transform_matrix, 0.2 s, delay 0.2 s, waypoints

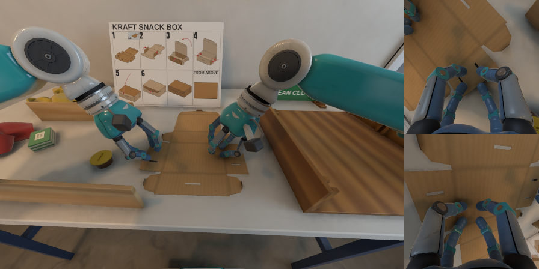R 404 -40 819, 2 42 -91, 72 62 30, 25, tips 0 -19 123, 19 0 123, 0 19 123, -20 0 123. L 387 129 830, -1 -42 -91, -100 4 0, 26, tips 0 20 123, 20 0 123, 0 -20 123, -23 0 124. Base. Head 0 40. Camera 160 1 1068, 77 0 -64, 0 -100 0
right matrix: -0.691 0.723 0.015 0.404 0.660 0.621 0.422 -0.040 0.296 0.302 -0.906 0.819; gripper: 0.025; thumb: 0.000 -0.019 0.123; index: 0.019 0.000 0.123; middle: 0.000 0.019 0.123; ring: -0.020 0.000 0.123
left matrix: -0.032 -0.999 -0.015 0.387 -0.909 0.035 -0.416 0.129 0.416 0.000 -0.909 0.830; gripper: 0.026; thumb: 0.000 0.020 0.123; index: 0.020 0.000 0.123; middle: 0.000 -0.020 0.123; ring: -0.023 0.000 0.124
base: 0.000 0.000 0.000
head: -0.001 0.700

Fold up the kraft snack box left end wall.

right matrix: -0.688 0.725 0.010 0.403 0.661 0.621 0.422 -0.040 0.299 0.297 -0.907 0.812; gripper: 0.033; thumb: 0.000 -0.028 0.126; index: 0.020 0.000 0.123; middle: 0.000 0.020 0.123; ring: -0.023 0.000 0.125
left matrix: -0.034 -0.999 -0.016 0.387 -0.904 0.038 -0.427 0.122 0.427 -0.001 -0.904 0.838; thumb: 0.000 0.019 0.123; ring: -0.007 0.000 0.118
head: 0.005 0.691
